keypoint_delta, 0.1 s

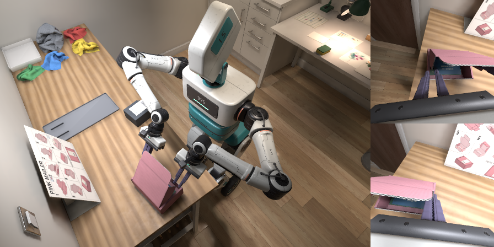R -229 1013 515, -37 83 -41, -72 2 69, 2. L -59 1001 402, -39 89 -22, -78 -20 60, 18. Base. Camera 1157, -2 81 59, 100 3 0

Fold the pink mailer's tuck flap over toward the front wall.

R500502499497502506504501500 L524490439470475589488511597 B500500500
